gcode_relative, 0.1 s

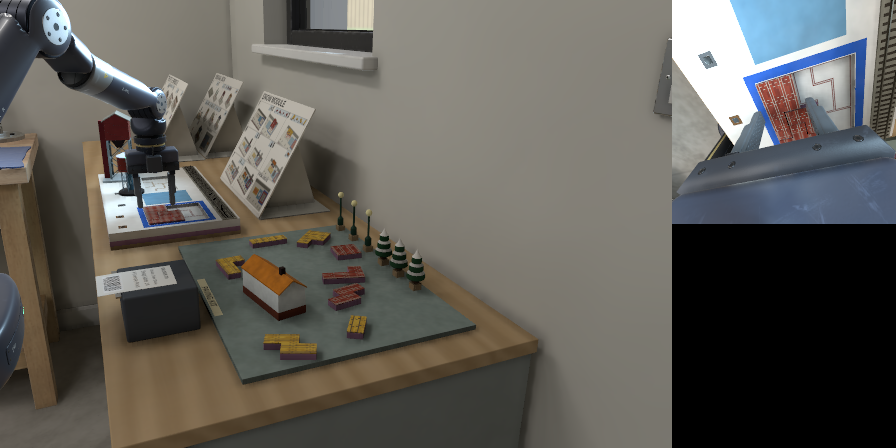R 429 463 66, 0 0 -100, 100 2 0, 61. Base. Camera 317 -851 452, 37 87 -33, 92 -39 1

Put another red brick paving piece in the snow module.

G91 G1 X11.2 Y-18.5 Z9.3 A0.0 B0.0 C-0.5 S90.5
